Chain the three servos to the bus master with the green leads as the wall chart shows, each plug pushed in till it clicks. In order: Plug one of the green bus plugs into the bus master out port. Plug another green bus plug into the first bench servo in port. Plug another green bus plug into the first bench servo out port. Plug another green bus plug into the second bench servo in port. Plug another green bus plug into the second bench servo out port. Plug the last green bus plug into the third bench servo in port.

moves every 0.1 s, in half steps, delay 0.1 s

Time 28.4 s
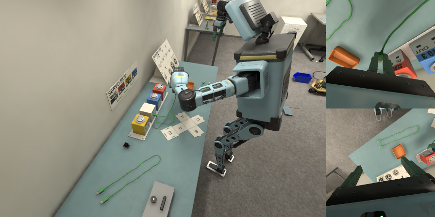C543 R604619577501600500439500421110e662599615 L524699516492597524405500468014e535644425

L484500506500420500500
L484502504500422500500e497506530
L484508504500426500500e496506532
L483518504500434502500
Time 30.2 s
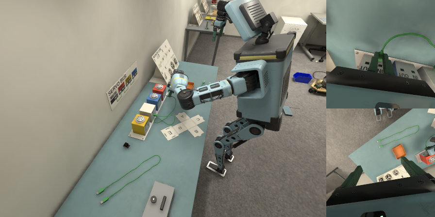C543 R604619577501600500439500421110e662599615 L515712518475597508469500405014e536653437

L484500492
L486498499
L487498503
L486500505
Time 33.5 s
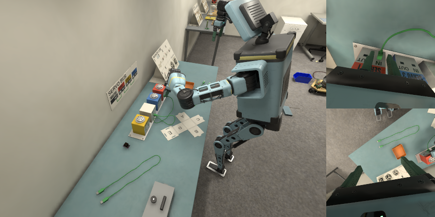C543 R604619577501600500439500421110e662599615 L510708518476597509468500405036e535652437

L550476529500526500500
L574492552500542500500
L593498571500554500500e501504546
L606500578500560500500e502504558
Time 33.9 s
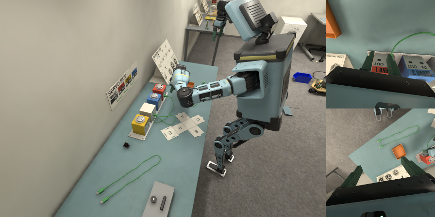C543 R604619577501600500439501421110e662599615 L523703526478597514446500416036e535651440

L609498581500564500500e506506565
L611500582500564498500e512508573
L611498582500564498500e517506579
L614502580500564500500e522506584
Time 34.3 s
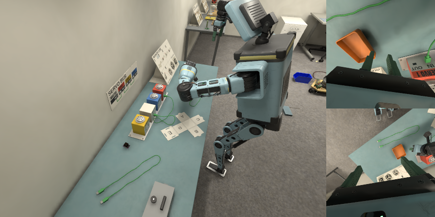C543 R604619577501600500439501421110e662599615 L547703544487597523413500451036e536652454

L612500578500564500500e526502585
L612500578500564498500e533500589
L612500578500564498500
L610500577500564500500
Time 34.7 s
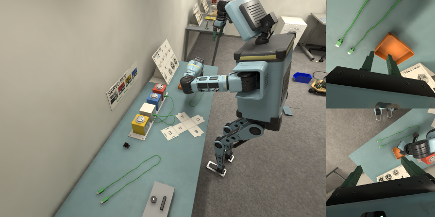C543 R604619577501600500439501421110e662599615 L572703562500597525400500499036e542653474

L609500575500562500500
L597508564500554498500
L573524547502540499500
L544534530502526500500
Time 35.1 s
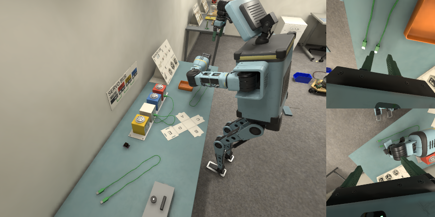C543 R605619577501600500439500421110e662599615 L595704577511597523409500542036e554653493

L519530513500512500500
L505518505
L500510500
L500502500502500500500
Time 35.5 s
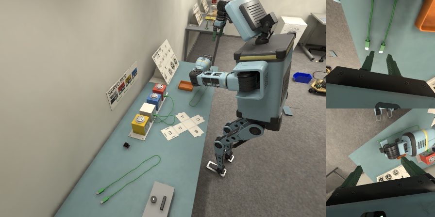C543 R604619577501600500439501421110e662599615 L599710580513597522413500549036e560655498

L498500500
hold
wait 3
L500502502
L499508504498502500500
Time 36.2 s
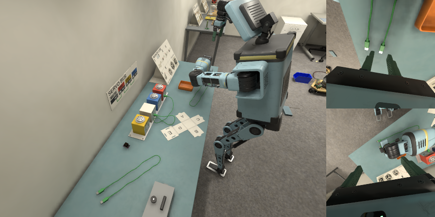C543 R604619577501600500439500421110e662599615 L599710580513597523413500549036e560655497

L499524506498504500500e507502506
L496538507
L495546503
L500546500
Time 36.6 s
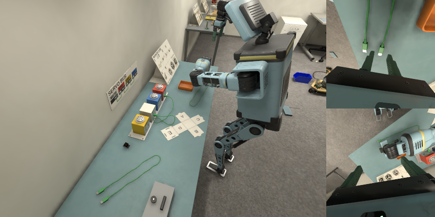C543 R604619577501600500439500421110e662599615 L598715581513597522414500551036e561657498

L500534500
L500518500500502500464
L500506500
hold
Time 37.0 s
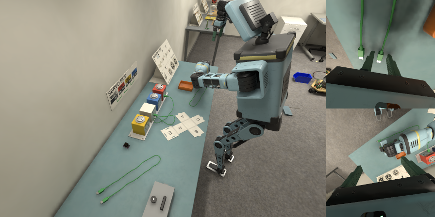C543 R604619577501600500439500421110e662599615 L598722581513597522414501551028e563660498

hold
hold
L500492500
L500478500
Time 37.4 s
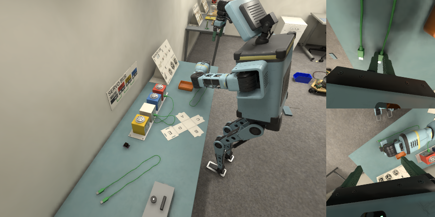C543 R604619577501600500439500421110e662599615 L598723581513597521414501551014e563660498

L498448501500498500500
L496422499500496500500
L482412489500488500500e467456492
L465418477500478500500
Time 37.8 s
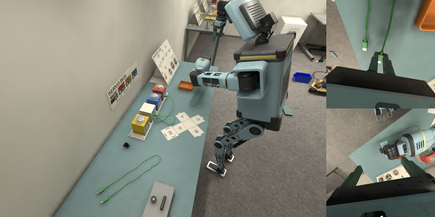C543 R604619577501600500439500421110e662599615 L597710581513597522413500549014e560656498

L437444457500460500500
L412476441500442500500
L398492431498430500500
L393500426498428500500e451500417
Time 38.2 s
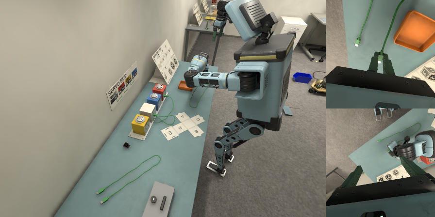C543 R604619577501600500439500421110e662599615 L582699570504597526401500515014e549651488

L391502425500426502500
L390500423500426502500
L391500423498426500500
L391500423498426500500
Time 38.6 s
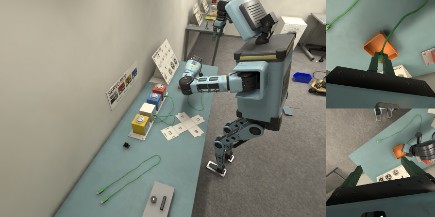C543 R604619577501600500439500421110e662599615 L557699553490597524409500460014e540651469

L392502421500428502500e479494429
L394504422500428502500e484492434
L400508429500432500500e491498444
L408518438500442500500e497502456
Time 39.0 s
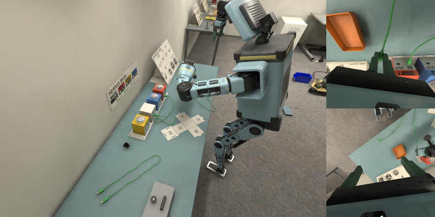C543 R604619577501600500439500421110e662599615 L534700536479597515444500417014e535651453

L428542457498460500500e501512473
L452558480500476500500e506520491
L475550494500490502500
L489526501500498502500
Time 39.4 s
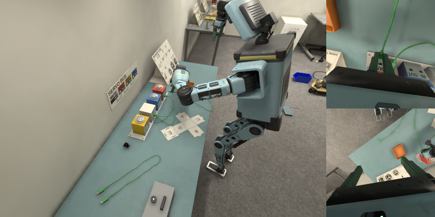C543 R604619577501600500439500421110e662599615 L519710529476597508469500405014e536654447

L498514501
hold
hold
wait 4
L492500498
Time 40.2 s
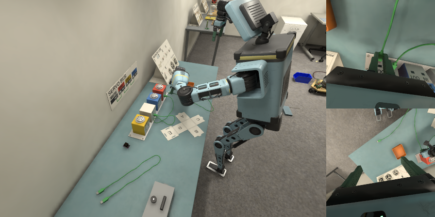C543 R604619577501600500439500421110e662599615 L519712529476597508469500405014e536655447

L484500496
L481500495502502499500
L483500496
L484502498
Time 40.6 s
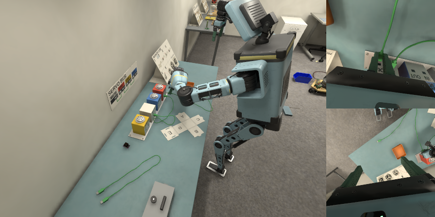C543 R604619577501600500439500421110e662599615 L516712528476597509468501405014e536654447

L487500503
L488500505
L486500505
L486500505
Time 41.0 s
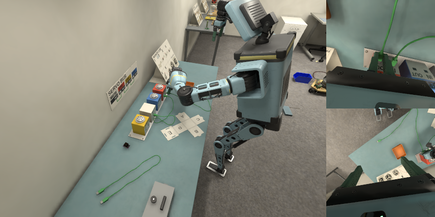C543 R605619577501600500439500421110e662599615 L513712528477597509468501405014e536654447

L484500506
L484502506
L482502508
L480502507
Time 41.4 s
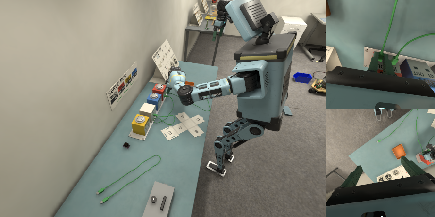C543 R605619576500600500439500421110e662599615 L512712529478597508468500405014e536654448

L480502507
hold
L486502505
L491502504
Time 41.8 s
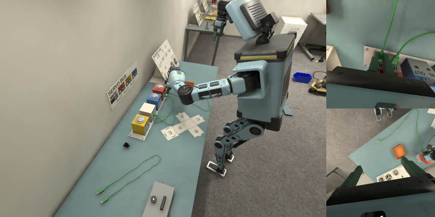C543 R605619576500600500439500421110e662599615 L511712529478597508468500405014e536654449

L496502501
L500502500
L502502499
hold
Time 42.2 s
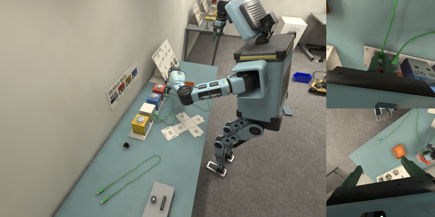C543 R604619577501600500439500421110e662599615 L511712529476597509468501405014e536654448

hold
L504500499500500500516
hold
L502500500
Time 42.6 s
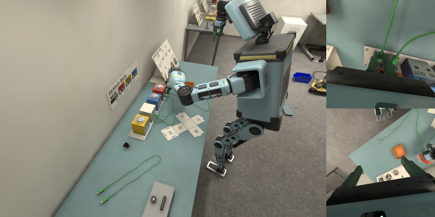C543 R604619577501600500439500421110e662599615 L511712529476597509468501405025e536654448

hold
L502494500500500500506
L505486497498500500500
L511472497
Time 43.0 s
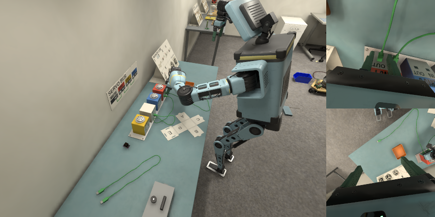C543 R604619577501600500439500421110e662599615 L512711529476597509468501405036e536654448

L521458499498502500500
L537462509500514500500e494482500
L558478525500528500500e496488509
L582494541500542500500
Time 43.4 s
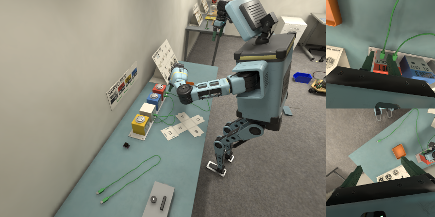C543 R604619577501600500439500421110e662599615 L518703530477597510461500408036e535651447

L604500553500554500500
L617498560500560500500
L621500561500562500500e511506554
L623500562500562500500e513502561
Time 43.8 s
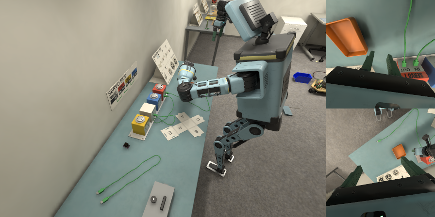C543 R604619577501600500439501421110e662599615 L542703542482597518427500432036e536653455

L623500560500562498500e520504567
L623500560500564498500e526506570
L621500559500564500500e531504574
L624502558500562500500e536502579
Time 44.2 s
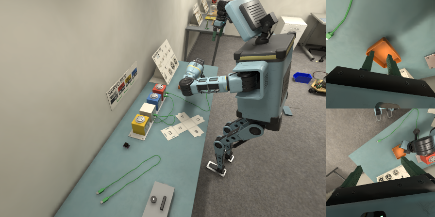C543 R604619577501600500439501421110e662599615 L569703555493597524403499475036e540653469

L624500558500562498500e542498581
L620502555500562498500
L616500554500558498500
L600512546500550498500
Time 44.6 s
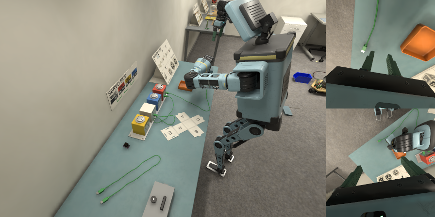C543 R604619577501600500439501421110e661599615 L596704568505597525402500522036e550653487

L572530533500538500500
L541536517500522500500
L516528508
L504516501
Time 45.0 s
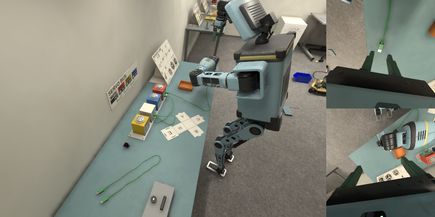C543 R604619577501600500439501421110e661599615 L610710574511597522411500545036e560656498

L500508500
hold
hold
hold
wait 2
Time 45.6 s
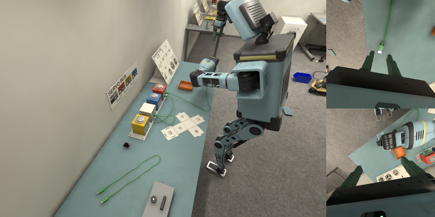C543 R604619577501600500439500421110e661599615 L610711574511597523411500545036e561657498

hold
L500500500500502500500
L500504500500504500500
L498520500502504500500
L498536500
L498544500500502500500
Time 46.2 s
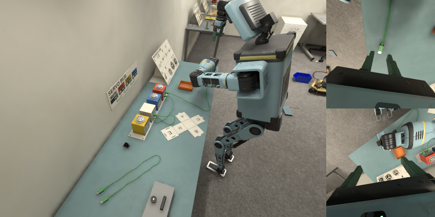C543 R604619577501600500439500421110e661599615 L610713574512597523412500547036e561658497

L500544500
L500532500e507508498
L502518500500500498464e502502499
L500508500
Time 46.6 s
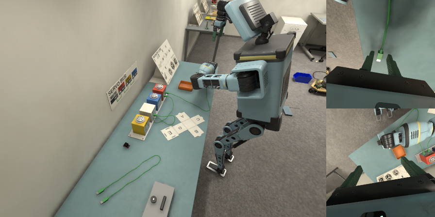C543 R604619577501600500439500421110e662599615 L609722574512597523412500547036e562661497

L500504500500500500500
hold
L500498500
L500490500
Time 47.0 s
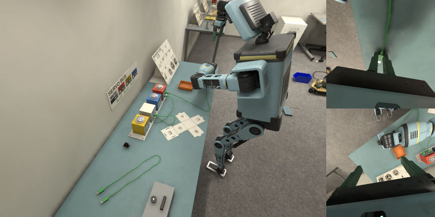C543 R604619577501600500439500421110e662599615 L610723575512597523412500548014e563662497

L500474500
L498444500
L495416495500498500500
L482410481500492500500
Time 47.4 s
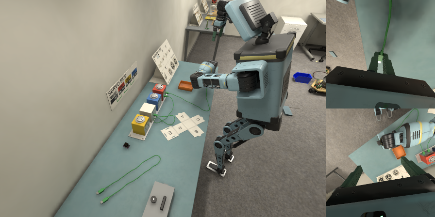C543 R604619577501600500439500421110e662599615 L609716574512597523412500548014e561659497

L467422461500486500500
L444450434498478500500e440478444
L425480413498470500500e432490417
L414496400500466500500e434500395
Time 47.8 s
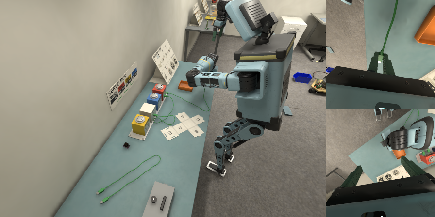C543 R605619577500600500439500421110e662599615 L602700566510596524407500538014e551652490

L411500395500464500500
L411502393498464500500
L413504396498464500500
L411504395498464500500
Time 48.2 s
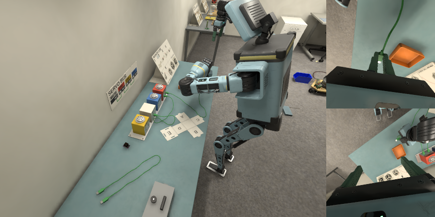C543 R604619577500600500439500421110e662599615 L583699543503596527401500512014e538652465

L411504393498464500500e482480368
L411502393498464500500e492472366
L413500396500464500500e504472369
L413502396500464502500e516470370
